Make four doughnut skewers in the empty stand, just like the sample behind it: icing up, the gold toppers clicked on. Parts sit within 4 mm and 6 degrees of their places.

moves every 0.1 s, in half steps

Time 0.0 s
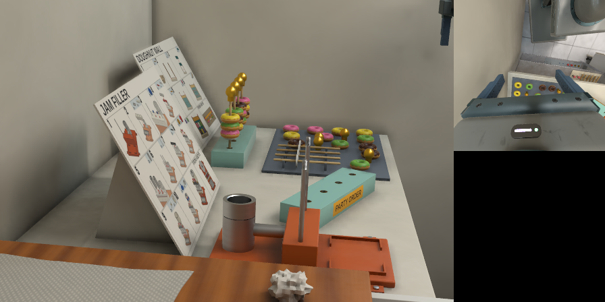C516 R651554707500600500511500401110e725476662

hold
B505500500
B519500500
B535500500
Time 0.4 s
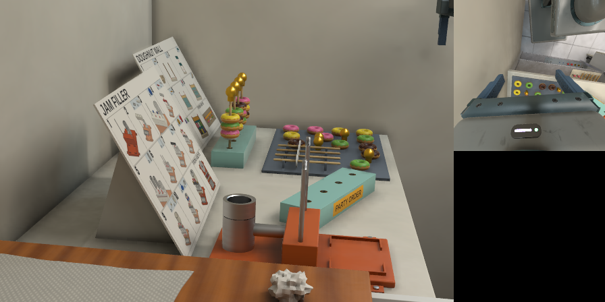C516 R648554706499600500511500401110e722476662

B545500500
B544500500
B534500500
B517500500
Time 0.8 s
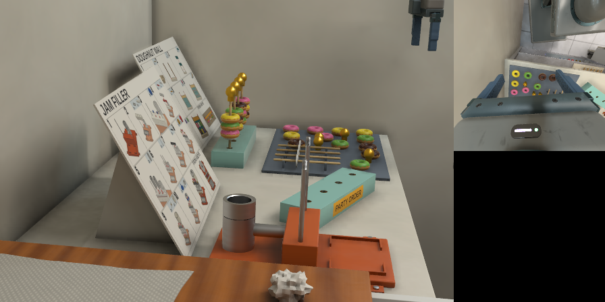C516 R630554705500600500511500401110e705476660

hold
hold
hold
hold
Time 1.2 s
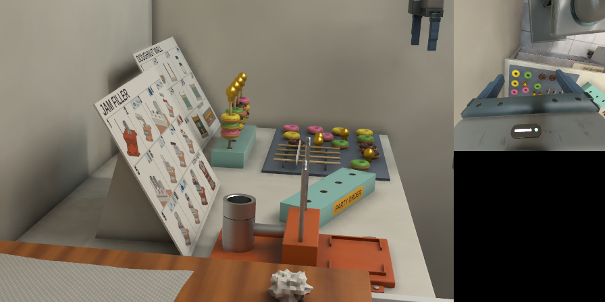C516 R631554705500600500511500401110e704476660

hold
hold
hold
R496498501500504500500
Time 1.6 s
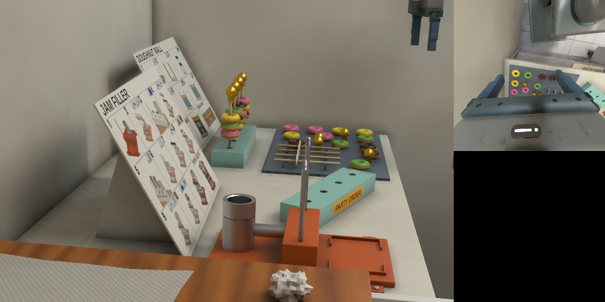C516 R631554705500600500511500401110e704476660

R491494503500508500500
R483492505500516502500
R475488506502524502500
R466484511501530504500
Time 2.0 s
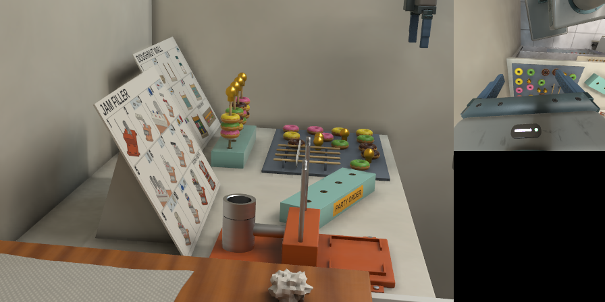C516 R627553706499600500500500400110e700475659

R460482512501536504500
R451480514501542506500e456492495
R443476513501548506500e450492496
R435474514501554508500e442494493
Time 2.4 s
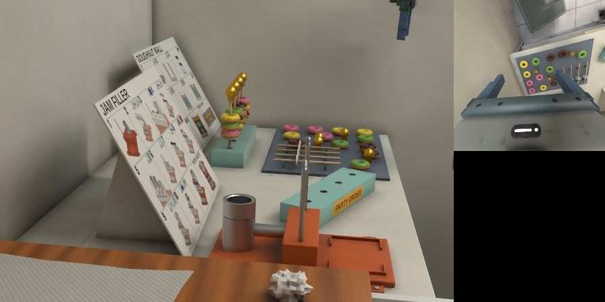C516 R616548709495600502466500406110e691473658

R426474516503558509500e433494489
R418474517502562511500
R410472516500566512500
R403474513500568514500
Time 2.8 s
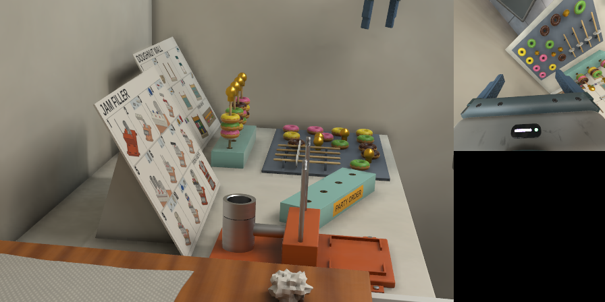C516 R598542712490599506427497431110e675473655

R395476511499570516500
R389478508497572518500
R384482506495572519500
R378486501495572521500
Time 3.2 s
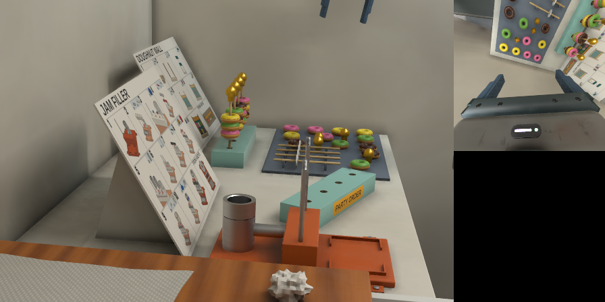C516 R575538713482598511404485477110e656475653

R375492496494572523500
R374496490492572525500
R371504483488570524500
R370510477486566524500
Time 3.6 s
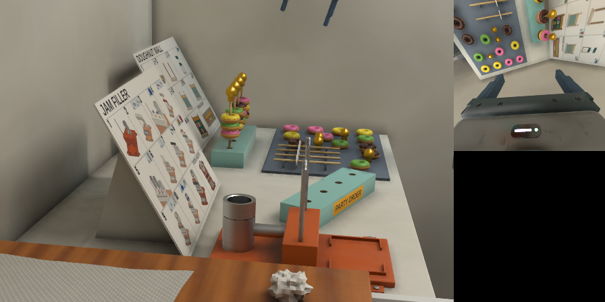C516 R548538711473595516409470528110e637482650

R371518473484562524500
R376524466482560525500
R379532460480558525500
R384538455478554523500
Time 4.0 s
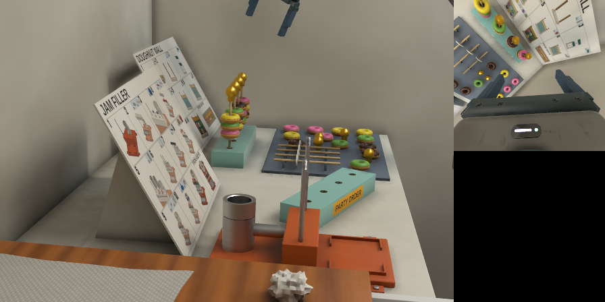C516 R522543703465592516435464567110e619494647

R390544452478550521500
R399550449477548519500
R408552445475544518500
R418554446475540516500
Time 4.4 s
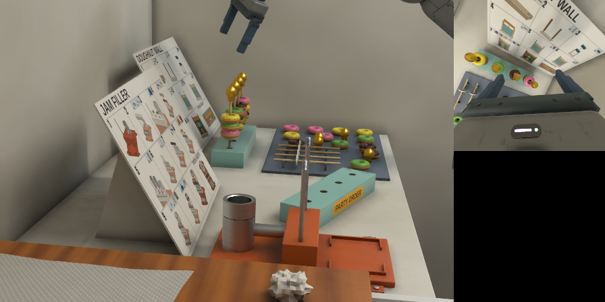C516 R504552693460590514463470588110e606507646

R426554445475536514500
R436554445476534512500e459556491
R444552448476530508500e466556495
R453550452479526507500e470550495
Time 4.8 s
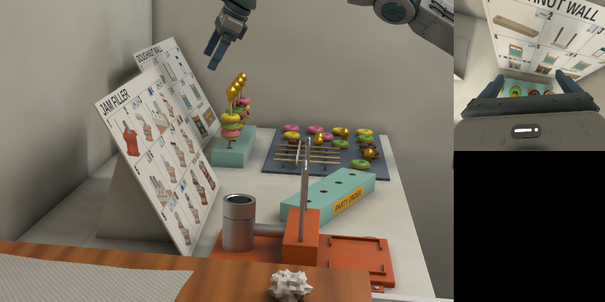C516 R488565681455589508490486599110e597519645

R460544459481522507500
R468538462483518505500
R475532468485514504500
R481526477489510502500
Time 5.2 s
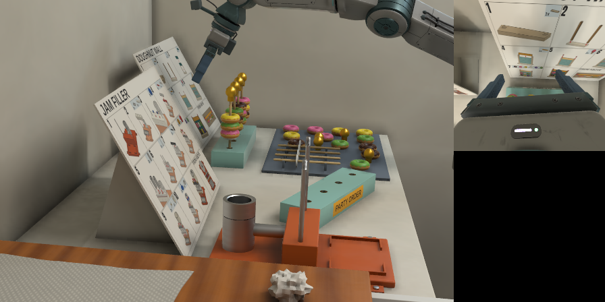C516 R483572674454588504502496600110e593527645

R488518484494508501500
R495510491496504501500
hold
R500498500500500500500
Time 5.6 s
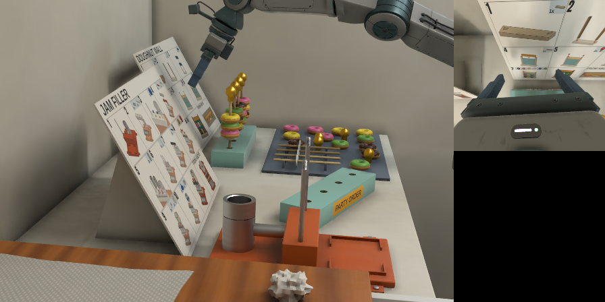C516 R481575672453588503506500600110e593529645

hold
hold
R508488501
R518470501
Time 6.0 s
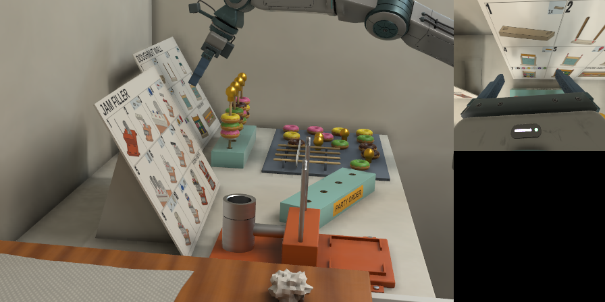C516 R482573672453588503506500600110e593528645

R535448498
R551434496
R573438487e557418448
R591454478e573410437
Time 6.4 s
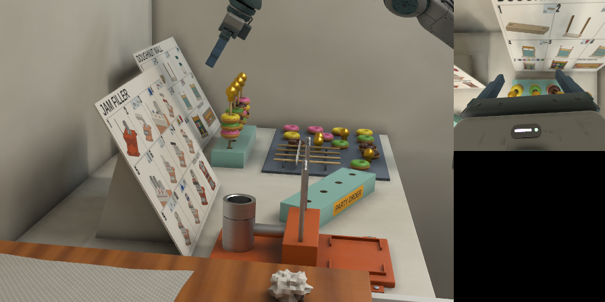C516 R492562671453588503506500600110e601515638

R600474470e584412434
R603490466
R598498467
R588500470
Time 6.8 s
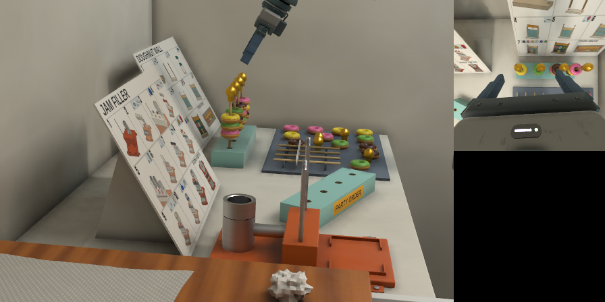C516 R515559663453588503506500600110e619498626

R564498478
R541500486
R519500495
hold
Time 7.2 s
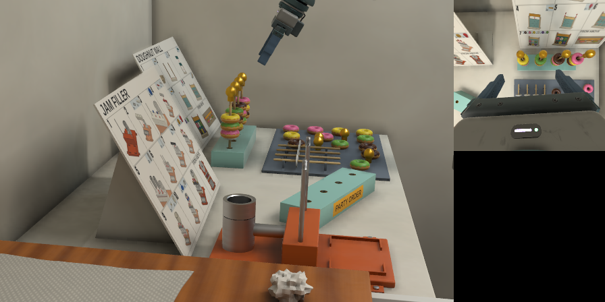C516 R522559661453588503506500600110e628491623

R500500500
hold
hold
R501504496498500500500
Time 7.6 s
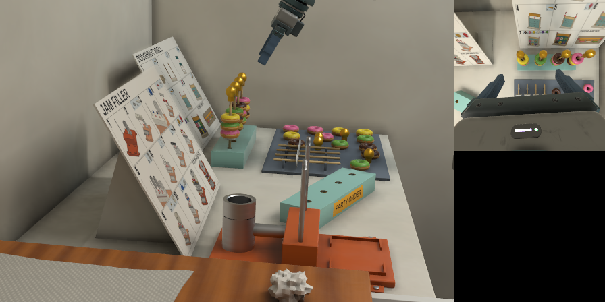C516 R522559661453588503506500600110e628491623

R503512484496498501500e499502492
R505524470494494501500e501504484
R507536455491492503500e502506478
R511548443489492504500e504508472
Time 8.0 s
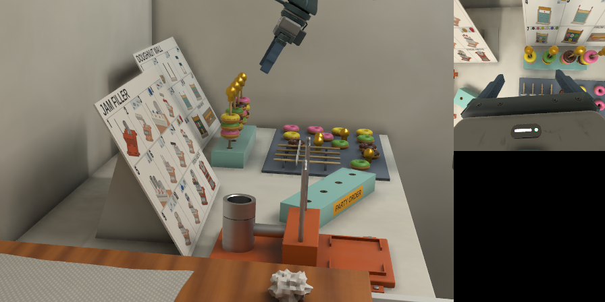C516 R523565654452588496502505600110e629492621

R517556434487492504500e508510465
R522560429487492506500e509512459
R526562429487492508500e514514454
R533564434488496510500e518514450
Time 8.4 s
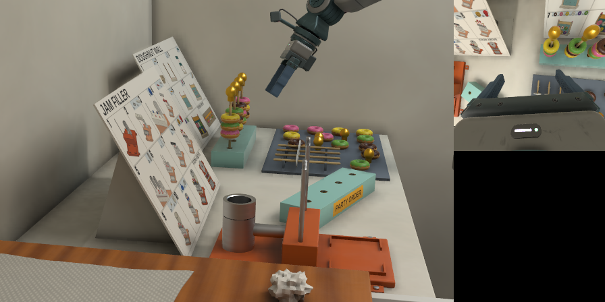C516 R527576641449585487496513599110e631495612

R538562443492500513500e522514449
R544560454496502514500e527514446
R550556468500506514500e529516446
R554550482502508512500e533516447
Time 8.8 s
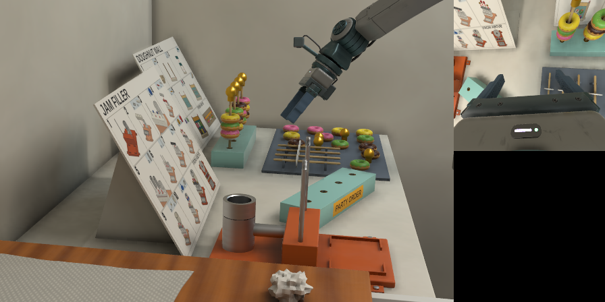C516 R538590631440579485497516599110e636498601

R557542497506512513500e535516449
R559538510510514512500
R560532518513514510500
R559524524513514508500e534514463
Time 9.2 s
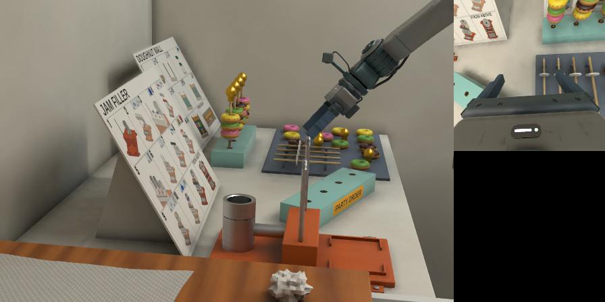C516 R550597633433574497505509599110e643501591

R554518527513512508500e533508473
R548512528513512506500e528508478
R539510522510510504500e523508481
R528506515508508503500e516506486
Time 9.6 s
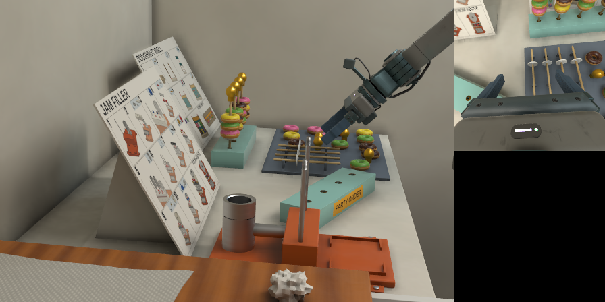C516 R559600638430571507512502599110e649503586

R516504511e509502493
Re503500496
hold
hold
R491510503500500498460
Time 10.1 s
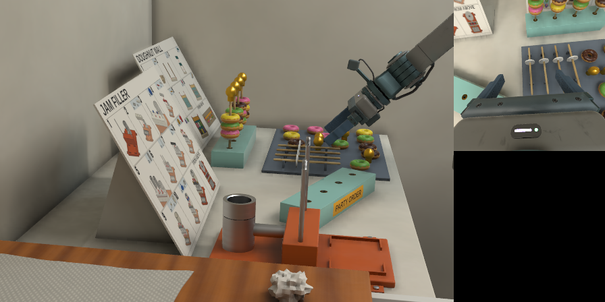C516 R561600639430571510514500599110e650503585

R483520507500500498460
R470534509500500500460
R464542508500500500460
R462548508500500500468
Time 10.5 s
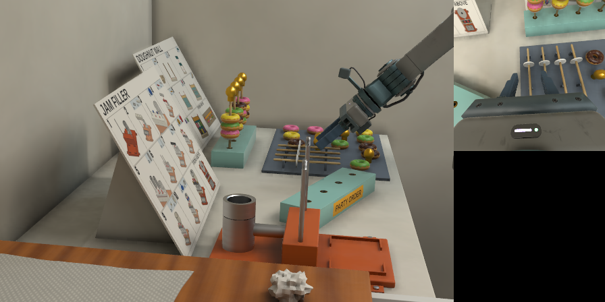C516 R556607640430571510514500599033e642510583

R465548506
R471544505
R479536503
R486528502
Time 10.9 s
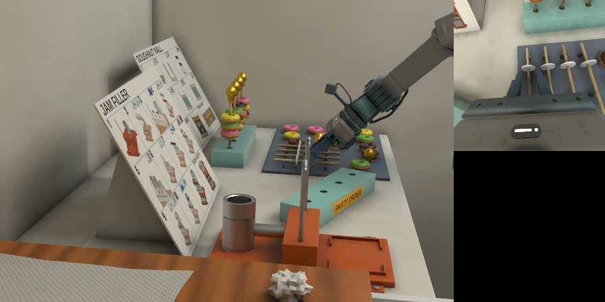C516 R550616641430571510514500599030e633520581

R491522503
R496514501
R498506500
hold
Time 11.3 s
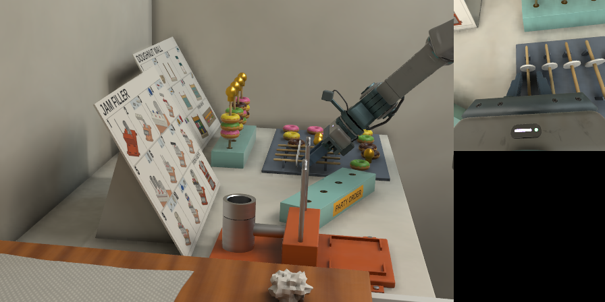C516 R548619642430571510514500599030e630524580

hold
R500500500500500500470
hold
hold
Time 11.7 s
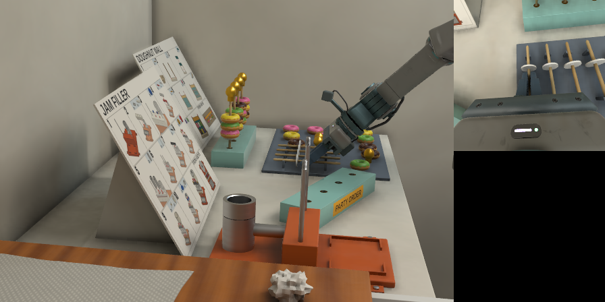C516 R548619641430571510514500599005e630524580

hold
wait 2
R500484502e508488501
R500464500502498500500e519470507
R500440490508490499500e535450510
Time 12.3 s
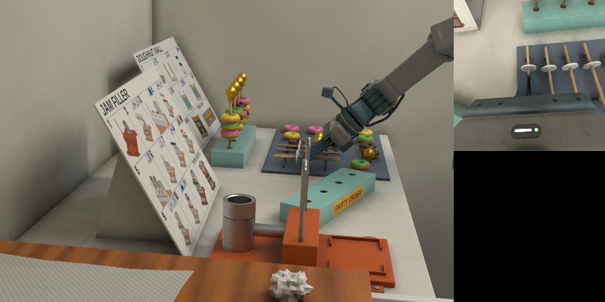C516 R548617642430571510514500599005e632521580

R499426480518480501500
R496428461530466501500
R494438448542454501500
R493444440548446502500
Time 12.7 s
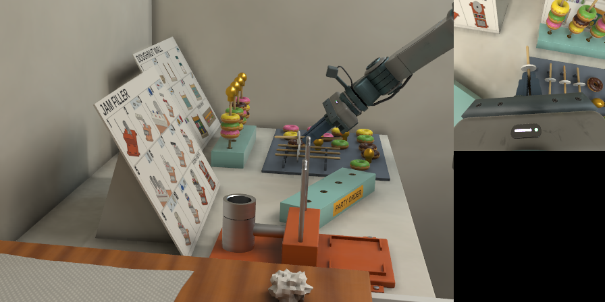C516 R548603636428569508496484599005e643514579

R493448440550446504500
R493448440550446504500
R493448440550448504500e552530464
R493450442552448506500e548534465
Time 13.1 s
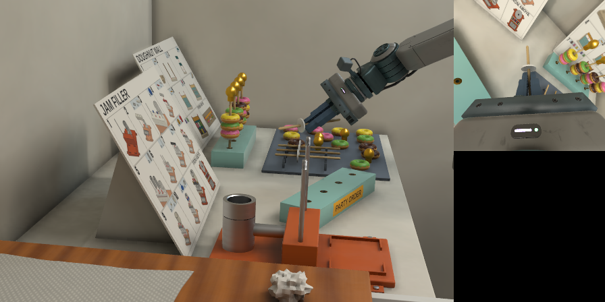C516 R546591622424565503457447573005e655518571

R495452441552448506500e546534467
R495456441552450506500
R495462441552450504500
R493470440552450504500
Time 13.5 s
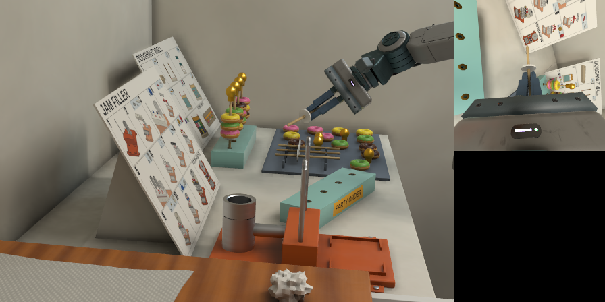C516 R546582611421561499442426535005e664525565

R493474440552450504500
R495482441552450504500e520544477
R495486441554450505500
R495494441554450503500
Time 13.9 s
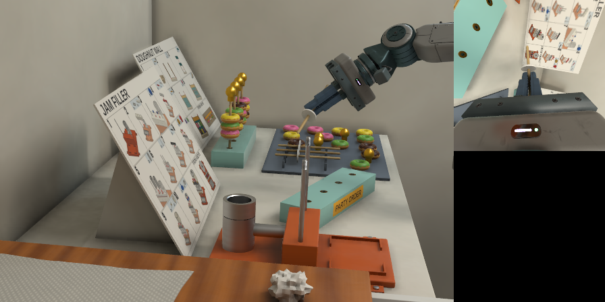C516 R544577597421561493442422476005e668533561

R495498441552450502500
R497504441550448502500e504538486
R497510441552448502500e502544486
R497516441552448502500e500542488
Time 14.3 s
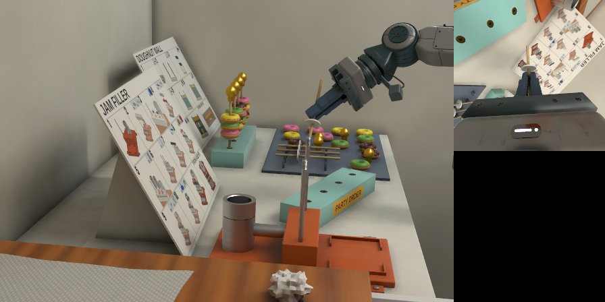C516 R544578585424563487461439431005e669541558

R495518441550448502500e498538489
R497518443550448504500e493536493
R497518443550448504500e495536493
R497518443548448504500e497534493
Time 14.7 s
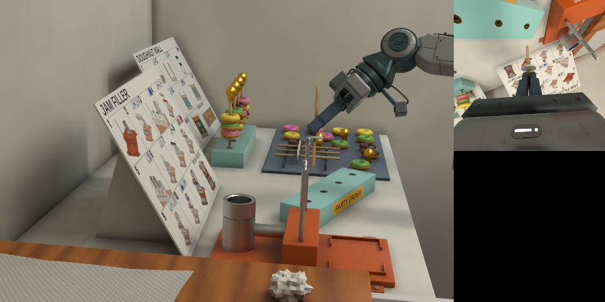C516 R543582572428567483494470405005e669549556

R497522445544448505500e495530495
R499532455536456504500e497530495
R499538467528468502500e497534495
R499538482518482503500
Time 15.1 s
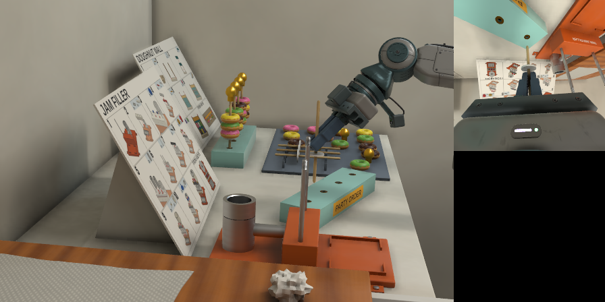C516 R543588563432570479525496403005e668556555

R499532492508490501500
R500518498
hold
R500502500
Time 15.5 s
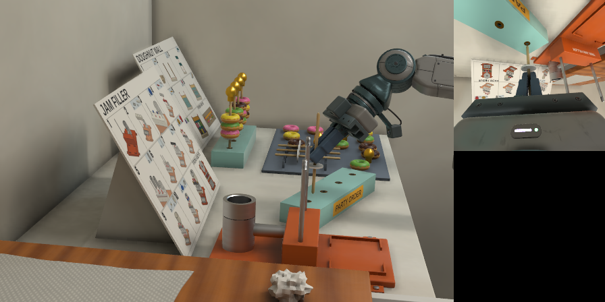C516 R543592562432570479530500405005e667559555

hold
hold
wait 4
R498508502
R496516501
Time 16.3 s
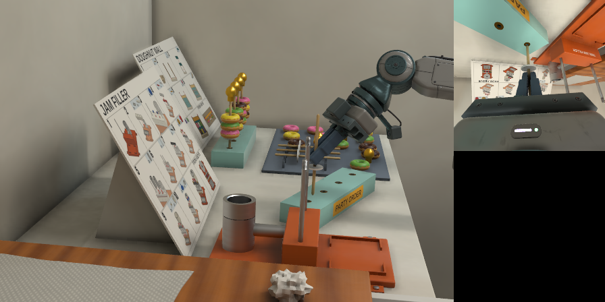C516 R543593562432571479530500404005e667559555

R490518498
R486512496
R486508498
R490506498
